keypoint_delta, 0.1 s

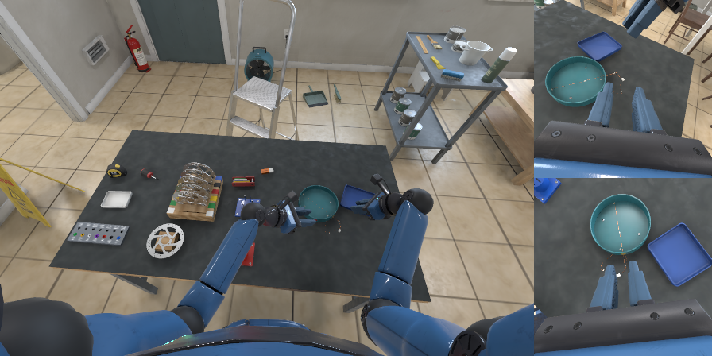R 327 746 415, -37 84 40, 73 0 68, 20. L 145 736 368, 82 53 23, 27 0 -96, 30. Base. Camera 1718, 0 81 59, 100 0 0

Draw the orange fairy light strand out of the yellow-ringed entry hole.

R502500497500499501500498501 L502499497500500501500500501 B506506508
